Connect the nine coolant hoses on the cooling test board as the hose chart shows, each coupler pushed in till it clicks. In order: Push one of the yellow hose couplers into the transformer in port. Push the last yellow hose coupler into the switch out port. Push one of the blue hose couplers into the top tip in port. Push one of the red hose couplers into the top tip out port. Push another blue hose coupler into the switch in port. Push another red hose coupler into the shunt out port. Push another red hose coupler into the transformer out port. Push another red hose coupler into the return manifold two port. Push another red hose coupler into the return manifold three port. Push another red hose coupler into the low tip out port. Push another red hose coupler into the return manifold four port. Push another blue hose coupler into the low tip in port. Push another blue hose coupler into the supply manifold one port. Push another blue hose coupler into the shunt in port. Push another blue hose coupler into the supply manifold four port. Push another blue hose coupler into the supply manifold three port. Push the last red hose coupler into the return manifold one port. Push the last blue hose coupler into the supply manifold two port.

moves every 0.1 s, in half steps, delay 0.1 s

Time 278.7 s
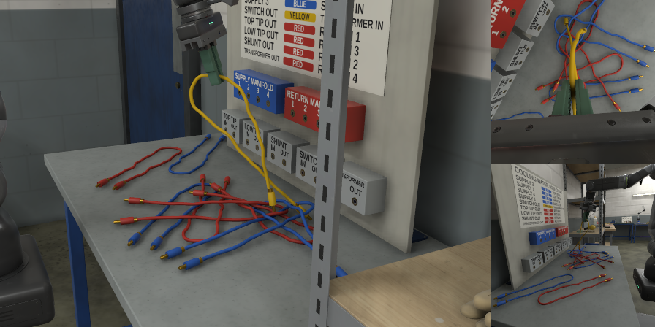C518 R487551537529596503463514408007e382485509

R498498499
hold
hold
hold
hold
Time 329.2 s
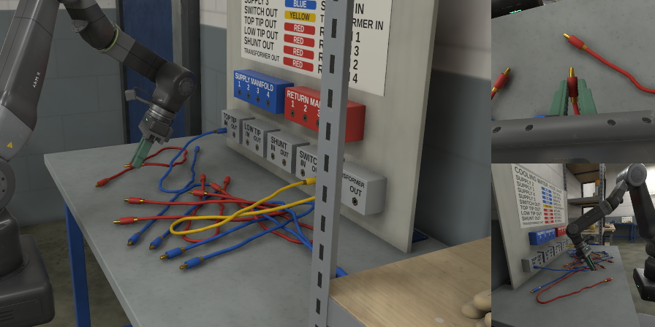C518 R433612588453587486474501596013e406500549

R533488530503576499500
R535486531501576498500
R535486531500576500500
R535488531500576500500
R534488529501576498500
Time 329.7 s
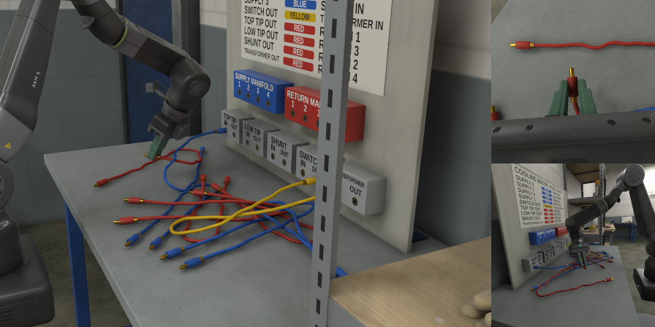C518 R443609597456587521545501589013e409498543

R534488529501576498500
R534488529501576498500
R533488530500576500500
R533488530500576500500
R535488531501576498500
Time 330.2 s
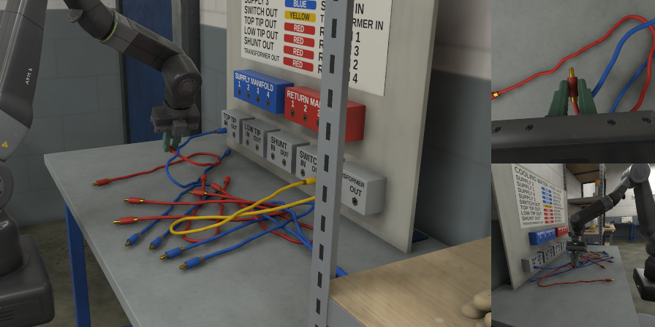C518 R453606605482587545594501535013e404495537

R535488531499576497500
R534488529498574499500
R532488528500570500500
R530490527501568498500
R532492528501568498500
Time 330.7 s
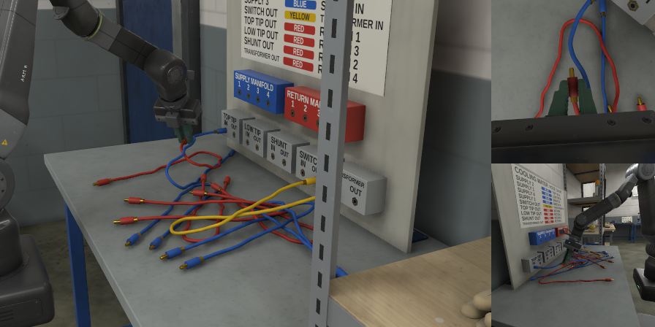C518 R462603614516588545594501466013e398494539

R536492529501568498500
R549498534500570500500
R559502541502568501500
R559510534501546498500
R549512524501520498500
